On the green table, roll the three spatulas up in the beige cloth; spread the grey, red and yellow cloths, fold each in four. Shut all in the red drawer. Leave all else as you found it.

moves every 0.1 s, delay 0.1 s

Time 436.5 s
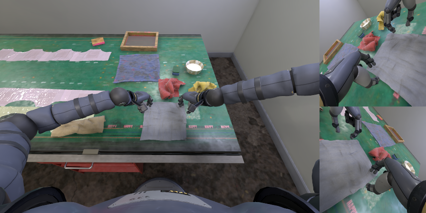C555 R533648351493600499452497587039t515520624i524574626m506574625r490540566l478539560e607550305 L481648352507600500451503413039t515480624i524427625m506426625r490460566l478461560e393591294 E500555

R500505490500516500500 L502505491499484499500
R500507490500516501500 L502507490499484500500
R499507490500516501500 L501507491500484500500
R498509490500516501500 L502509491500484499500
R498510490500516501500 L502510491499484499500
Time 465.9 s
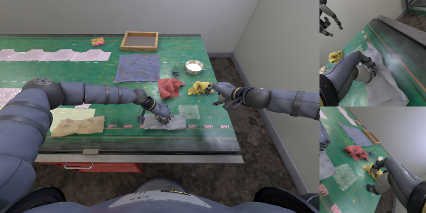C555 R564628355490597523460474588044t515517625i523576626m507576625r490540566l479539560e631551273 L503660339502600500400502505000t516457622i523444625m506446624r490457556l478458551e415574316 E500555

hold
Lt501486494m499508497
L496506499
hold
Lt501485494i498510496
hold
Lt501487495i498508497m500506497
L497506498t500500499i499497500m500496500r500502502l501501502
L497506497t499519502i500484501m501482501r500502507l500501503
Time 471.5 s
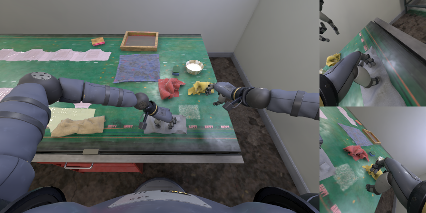C555 R564628354490597523460475588044t515517625i523576626m507576625r490540566l479539560e631551273 L505658332500600500400500505035t516477624i523428625m506427625r490459562l478460556e416570317 E500555

L505491504499499502500t499508501r500500502l500500502
L505495504500499502500
L502499502r500500502l500500502
Lr500500502
Lr500500502
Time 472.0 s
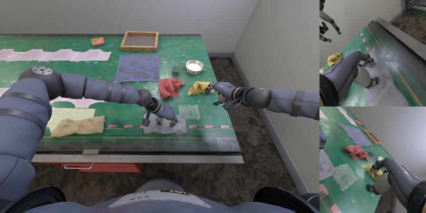C555 R564628354490597523460475588044t515517625i523576626m507576625r490540566l479539560e631551273 L507656333497600500400497504042t515481624i523425625m506425625r490459564l478460558e418567318 E500555

Lr500500502
hold
L500501500
hold
L500501500
hold
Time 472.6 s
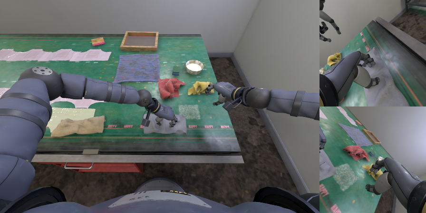C555 R564628354490597523460475588044t515517625i523576626m507576625r490540566l479539560e631551273 L507656333497600500400497504042t515482624i523424625m506425625r490459566l478460559e418567318 E500555

hold
hold
L501501500
L503501500
L505501501
L506501501
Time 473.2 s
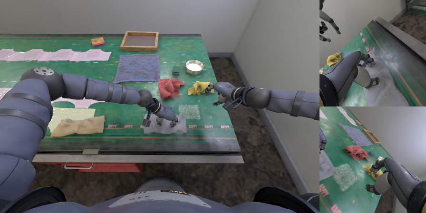C555 R564628354490597523460475588044t515517625i523576626m507576625r490540566l479539560e631551273 L508656333497600500400497504042t515482624i523424625m506425625r490459566l478460559e419567318 E500555

L506501501
L505502501
L505502501
L505501501
L505500501
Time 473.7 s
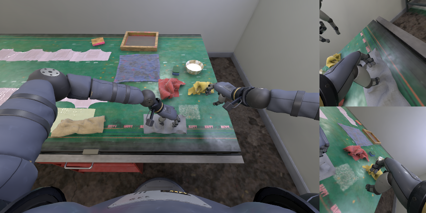C555 R564628354490597523460475588044t515517625i523576626m507576625r490540566l479539560e631551273 L511657334497600500400497504042t515482624i523424625m506425625r490459566l478460559e422569319 E500555

L506501501
L506501501
L505501501
L505501501
L505501501
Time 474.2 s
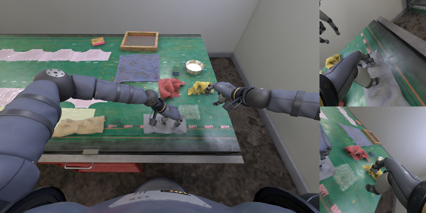C555 R564628354490597523460475588044t515517625i523576626m507576625r490540566l479539560e631551273 L514658334497600500400497504042t515482624i523424625m506425625r490459566l478460559e424570319 E500555

L504500501
hold
hold
hold
L501499502500499501500
L502497505500499502500
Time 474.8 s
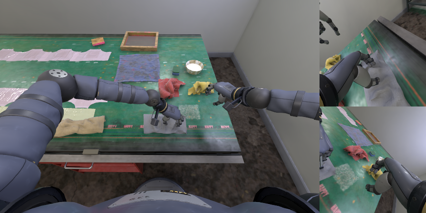C555 R564628355490597523460475588044t515517625i523576626m507576625r490540566l479539560e631551273 L515658335497600500400497503042t515482624i523424625m506425625r490459566l478460559e426570319 E500555

L504497508500499502500
L504497510501498502500
L503498511
L503500512500499501500
L502502509
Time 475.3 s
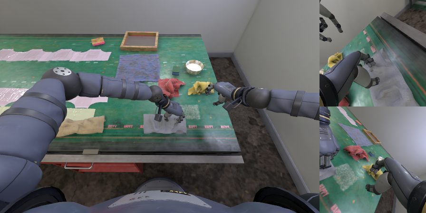C555 R564628355490597523460475588044t515517625i523576626m507576625r490540566l479539560e631551273 L517657340494600500400494501042t515482624i523424625m506425625r490459566l478460559e429569320 E500555

L501503508
L500506504
L500507501
L500504500
hold
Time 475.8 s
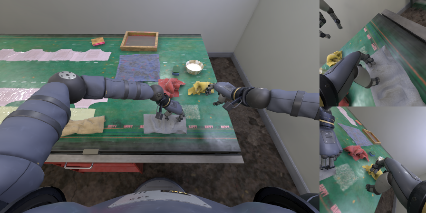C555 R564628354490597523460475588044t515517625i523576626m507576625r490540566l479539560e631551273 L517659343493600500400493500042t515482624i523424625m506425625r490459566l478460559e431572320 E500555

hold
hold
L500501500
hold
L500502500
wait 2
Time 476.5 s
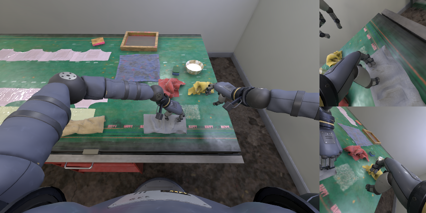C555 R564628355490597523460475588044t515517625i523576626m507576625r490540566l479539560e631551273 L518660343494600500400494500042t515482624i523425625m506425625r490459566l478460559e432573320 E500555

Lm501499501
Li501500500
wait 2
L501502499
L503502500i500499501
L505502500m500498501
L506502501
L506502501m500497501
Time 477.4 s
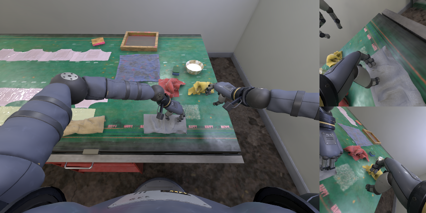C555 R564628355490597523460475588044t515517625i523576626m507576625r490540566l479539560e631551273 L519660343494600500400494500040t515482624i524427625m507426625r490459566l478460559e433573320 E500555

L505502501i500496500
L505502501m499496501
L506502501i499495500
L506502501
L506502501
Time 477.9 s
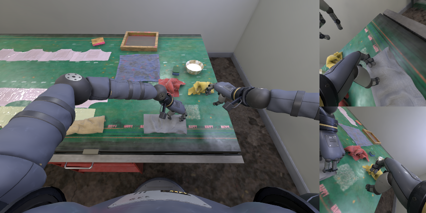C555 R564628355490597523460475588044t515517625i523576626m507576625r490540566l479539560e631551273 L522660344494600500400494500042t515482624i524425625m506426625r490459566l478460559e435574320 E500555

L505502501
L505502501m500496500
L506501501i501497500
L506501501i501497501m501496501
L505502501
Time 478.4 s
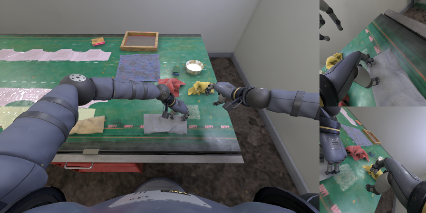C555 R564628355490597523460475588044t515517625i523576626m507576625r490540566l479539560e631551273 L525659344494600500400494500043t515482624i523424625m506424625r490459566l478460559e439575320 E500555

hold
hold
hold
L499495500t500508500i500488499m500489500
L497490500t500513500i500481499m500482500
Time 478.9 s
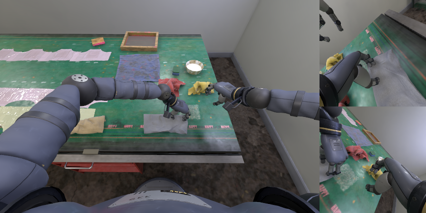C555 R564628355490597523460475588044t515517625i523576626m507576625r490540566l479539560e631551273 L526659344494600500400494500044t515482624i524424626m507423626r490459566l478460559e439575320 E500555

L493491502500500499500i500487499m499487499
L489494501i500497500m500497500
L482497500500500498500i500503500m500503500
L476499501
L472501502500500498500e475499496
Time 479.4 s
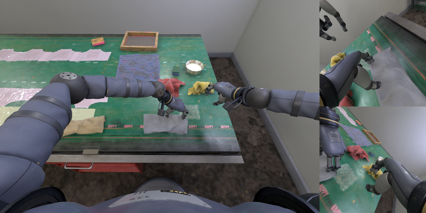C555 R564628355490597523460475588044t515517625i523576626m507576625r490540566l479539560e631551273 L518656345496600500400496500069t515495624i524411625m506411625r490459566l478460559e429573319 E500555

L470500501500500498500
L469500501500500498500
L471500501
L474500501500500499500
L479500501
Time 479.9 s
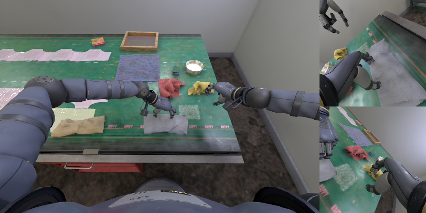C555 R564628355490597523460475588044t515517625i523576626m507576625r490540566l479539560e631551273 L503656346499600500400499500069t515495624i524411625m506411625r490459566l478460559e417573316 E500555

L486502500
L493504500
L497508500
L499512500500500499500
L500508500
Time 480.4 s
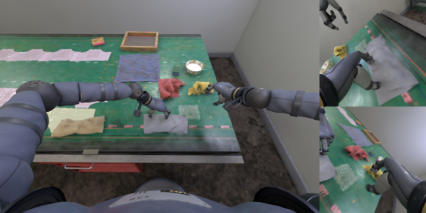C555 R564628354490597523460475588044t515517625i523576626m507576625r490540566l479539560e631551273 L498659346500600500400500500069t515495624i524411625m506411625r490459566l478460559e412576313 E500555

L500503500
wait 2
Lm500501500
L500501500
hold
L500502500
hold
Lm499500500
hold
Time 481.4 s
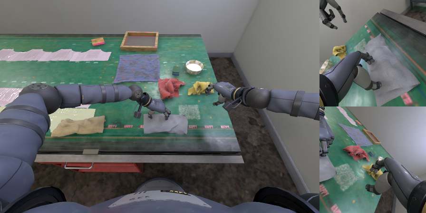C555 R564628355490597523460475588044t515517625i523576626m507576625r490540566l479539560e631551273 L498660346501600501400501501069t515495624i524411625m506412625r490459566l478460559e412577313 E500555

hold
L499502499
L498502498
L497502497
L497502496t501499501
L496502496t502499501m501501501
L496502495
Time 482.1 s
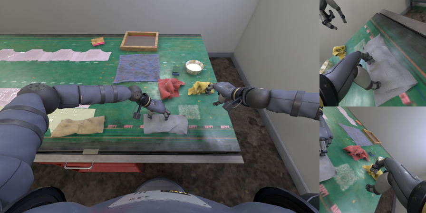C555 R564628355490597523460475588044t515517625i523576626m507576625r490540566l479539560e631551273 L497660345501600501400501500068t514494625i524411625m506411625r490459566l478460559e411577313 E500555

L496503495
L496503495t503501500
L496503495
L496502495
L497502496t502502499
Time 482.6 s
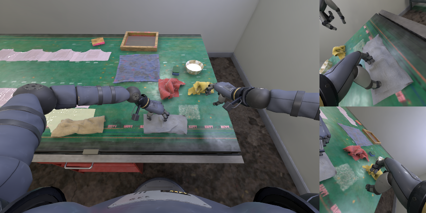C555 R564628355490597523460475588044t515517625i523576626m507576625r490540566l479539560e631551273 L496660343501600501400501500068t515494625i524411625m506411626r490459566l478460559e409577312 E500555

Lm501502500
hold
L499502498t501501500
hold
hold
hold
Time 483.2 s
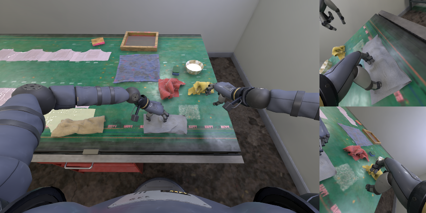C555 R564628355490597523460475588044t515517625i523576626m507576625r490540566l479539560e631551273 L495660342501600501400501500069t516495624i524411625m506412625r490459566l478460559e408576312 E500555

R497501492500497499500t500502500i500498500m500498500 L499499499t499492500i500508500m500507500
R495503482501493499500e505505490 L499496500t499487500i500513500m500512500
R492504474501490498500e506506485 L499492500t499487500i500512500m500512500
R488505469501487498500 L501489500499500500500t500495500i500502500m500502499
R486507470501486498500 L501490501t501488499i499506500m500505499r500500497l501500498
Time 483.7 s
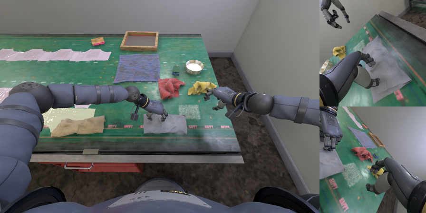C555 R561630346489597523449475582041t515519625i523575626m506575625r490540566l479539560e632552269 L495658342501600500400501500045t515483624i524424625m507424625r490459566l478460559e408575312 E500555

R485508474501486498500e502504493 L501492502t501480496i499510498m499509497
R484508480501486498500 L502494502t500501500i500501500m500500501r500500501l500501501
R482508484501486497500 L502497502499500500500t499507501i501497501m500499501r500500502l500500502
R480508487501486497500 L503499503l500500502
R478508489501485497500 L505499504498500500500
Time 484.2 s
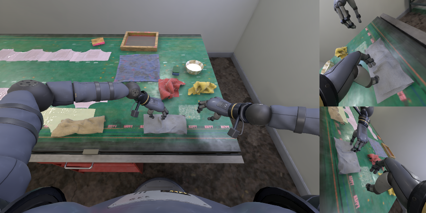C555 R552634334488597522428476565041t515519625i523574626m506575625r490540566l479539560e633553268 L496654343501600499400501500038t515479624i524426625m506426625r490459566l479461559e408574313 E500555

R474508490501485496500 L507499505
R472509491501485495500 L508500506498500499500
R471509492501485495500 L509500506497500500500
R470509493501486495500 L509500507497500500500
R469510493501486494500 L510499507497500500500
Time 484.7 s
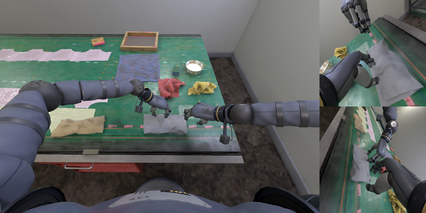C555 R537639329490597521410482541041t515519625i523574626m506575625r490540566l479539560e626552282 L501654346501600495400501501040t515480624i524425626m506426625r490459566l479461560e413575314 E500555

R469511494501486494500 L509500506497500500500
R468511495501487495500 L508500505497500500500
R469511495501488495500 L507499504
R471512497501489495500 L505499504499500500500
R472513498500489496500 L504500502
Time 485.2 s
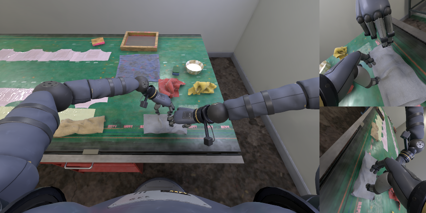C555 R520645326495598521402492517041t515519625i523574626m506575625r490540566l479539560e611552301 L505654349501599490400501501040t515480624i524425626m506426625r490459566l479461560e419578315 E500555

R473516499500490497500 L502502501
R476517500500492497500 L501503501
R481516500500494498500 L500504500
R486513500500496498500 L500504499
R493507500
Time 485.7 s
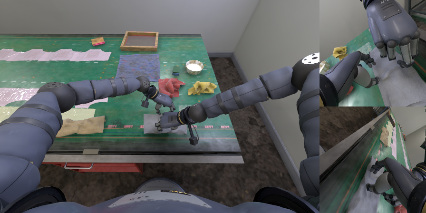C555 R507655326498598520400498500041t515519625i523574626m506575625r490540566l479539560e591554314 L506656349501599489400501501040t515480624i524425626m506426625r490459566l479461560e422579316 E500555

hold
hold
hold
hold
R500502500 L500502501500501500500
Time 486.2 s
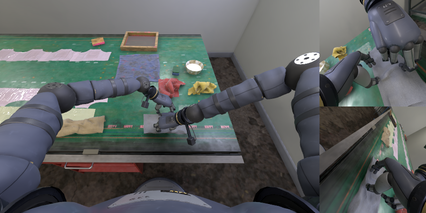C555 R506655326498598520400498500041t515519625i523574626m506575625r490540566l479539560e590555315 L506656349501599489400501501040t515480624i524425626m506426625r490459566l479461560e421579316 E500555

R500504500 L500504501500502499500
R500506500499500500500 L501506500501502499500
R500507500498500500500 L501507500501503499500e504502500
R500507500498500500500 L500506501501503500500e505502501
R500505500 L500504501501502500500e503503500
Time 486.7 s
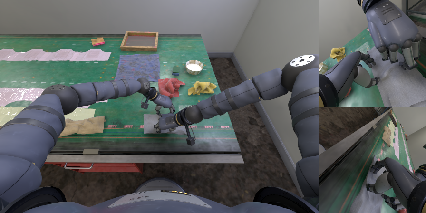C555 R506658326498598519400498500041t515519625i523574626m506575625r490540566l479539560e589556315 L506659350502599490400502505040t515480624i524425626m506426625r490459566l479461560e423581315 E500555

R500503500 L500503500
hold
hold
hold
L500501500
R500502500 L500502500
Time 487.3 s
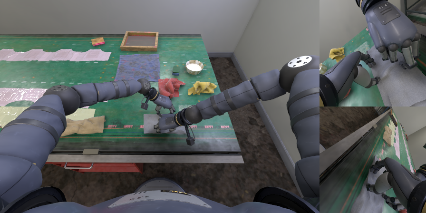C555 R506659326498598518400498500041t515519625i523574626m506575625r490540566l479539560e589557315 L506660350502600491400502506040t515480624i524425626m506426625r490459566l479461560e424582315 E500555

R500504500 L500503499
R500504500 L500504499
R501504501 L500505499m500499500
R501504501499500500500i501500500
hold
